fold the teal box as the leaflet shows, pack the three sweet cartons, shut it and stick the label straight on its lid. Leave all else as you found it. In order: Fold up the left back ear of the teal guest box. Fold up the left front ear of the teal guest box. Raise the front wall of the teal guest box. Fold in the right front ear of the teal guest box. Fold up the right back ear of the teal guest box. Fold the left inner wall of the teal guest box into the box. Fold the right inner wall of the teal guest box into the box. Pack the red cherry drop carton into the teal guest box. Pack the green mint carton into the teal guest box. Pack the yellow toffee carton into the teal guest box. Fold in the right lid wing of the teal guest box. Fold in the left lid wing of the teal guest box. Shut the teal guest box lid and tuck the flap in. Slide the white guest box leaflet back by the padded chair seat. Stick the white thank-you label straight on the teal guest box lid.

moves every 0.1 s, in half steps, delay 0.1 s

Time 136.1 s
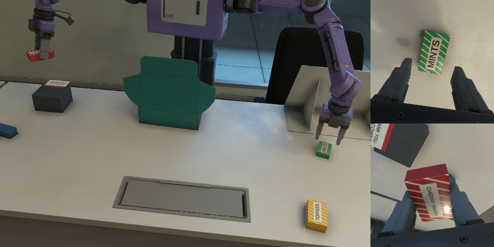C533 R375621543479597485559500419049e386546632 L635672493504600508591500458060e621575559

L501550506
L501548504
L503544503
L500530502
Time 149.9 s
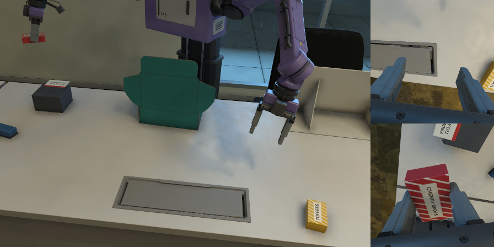C533 R353621586476597491534500406049e388546669 L567641453477596487593518467076e579547534

hold
R500504500 L500504500
R500516500e500516500 L500516500e500516500
R500534500e500534500 L500534500e500534500
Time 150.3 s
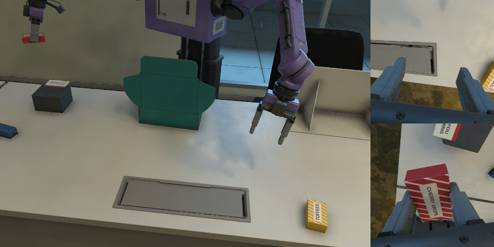C533 R353622586476597491534500406049e388546669 L567642453477596487593518467076e578547533

R500552500e500550500 L500552500e500550500
R500560500e500554498 L500562500e500556498
R500560500e500554498 L500560500e500556498
R500554500e500552500 L500556500e500554500
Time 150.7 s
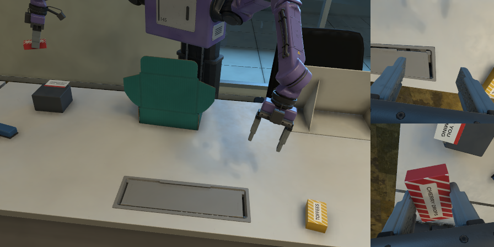C533 R353631586476597491534500406049e388555668 L567651453477596487593518467076e578557533

R500550500e500552500 L500550502e500552500
R500550502e500552500 L500550502e500552500
R500550500e500552502 L500550502e500550502
R500542500e500550502 L500542500e500548502
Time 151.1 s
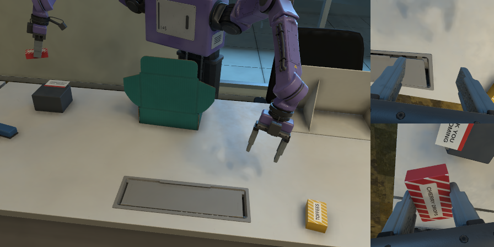C533 R353639586476597491534500406049e388562668 L567659453477596487593518467076e578564533

R500524500e500536502 L500526500e501532504
hold
hold
hold
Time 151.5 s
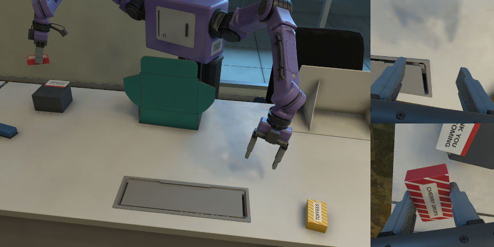C533 R353645586476597491534500406049e388569669 L567665453477596487593518467076e579570534

hold
R500502500 L538504478488494501500
L577504456474488503500
L608506439466484503500
